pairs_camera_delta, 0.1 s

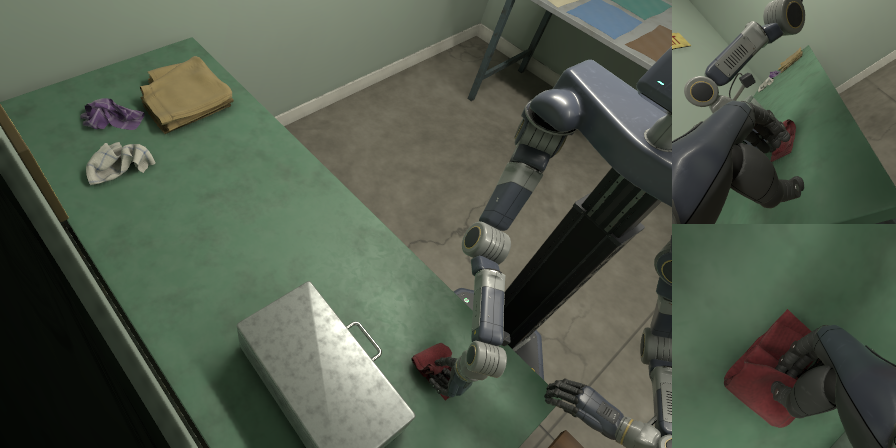R 269 370 1261, -52 -7 85, 37 88 30, 5, tips 16 40 122, 21 59 124, 4 60 125, -13 56 122, -28 58 110. L 536 416 1152, -42 23 88, 58 81 7, 45, tips 15 -17 124, 21 -77 125, 4 -77 125, -13 -77 121, -28 -79 109. Base. Camera 2041, 10 -59 -80

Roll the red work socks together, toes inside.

R: position x=+1 y=+2 z=-1 rotation rx=-1.9 ry=+1.1 rz=-1.0 grip=-5 thumb thumb_x=+1 thumb_y=+8 thumb_z=-3 index index_x=+0 index_y=-5 index_z=-1 middle middle_x=+0 middle_y=-1 middle_z=-1 ring ring_x=+0 ring_y=+0 ring_z=+0 little little_x=+0 little_y=+0 little_z=+0 | L: position x=+0 y=+0 z=+0 grip=-1 thumb thumb_x=+0 thumb_y=+0 thumb_z=+0 index index_x=+0 index_y=+0 index_z=+0 middle middle_x=+0 middle_y=+0 middle_z=+0 ring ring_x=+0 ring_y=+0 ring_z=+0 little little_x=+0 little_y=+0 little_z=+0
